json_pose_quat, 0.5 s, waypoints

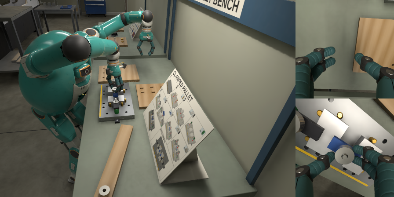R 351 -24 93, 0 0 -100, 90 -44 0, 31, tips 0 -26 146, 12 23 147, -12 21 146. L 418 345 176, -1 0 -100, -90 -44 1, 36, tips 0 28 146, 12 -26 146, -12 -26 147. Base. Camera 769 -869 663, -21 80 -56, 96 28 3
{"right": {"position": [0.351, -0.024, 0.093], "rotation": [0.001, -0.849, -0.528, 0.000], "gripper": 0.031, "thumb": [0.000, -0.026, 0.146], "index": [0.012, 0.023, 0.147], "middle": [-0.012, 0.021, 0.146]}, "left": {"position": [0.418, 0.345, 0.176], "rotation": [0.003, 0.850, -0.527, -0.004], "gripper": 0.036, "thumb": [0.000, 0.028, 0.146], "index": [0.012, -0.026, 0.146], "middle": [-0.012, -0.026, 0.147]}, "base": [0.000, 0.000, 0.000]}

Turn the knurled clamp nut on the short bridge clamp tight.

{"right": {"rotation": [0.001, -0.474, -0.881, 0.000], "gripper": 0.038, "thumb": [0.000, -0.029, 0.146], "index": [0.012, 0.028, 0.146], "middle": [-0.012, 0.027, 0.146]}, "left": {"gripper": 0.037}}
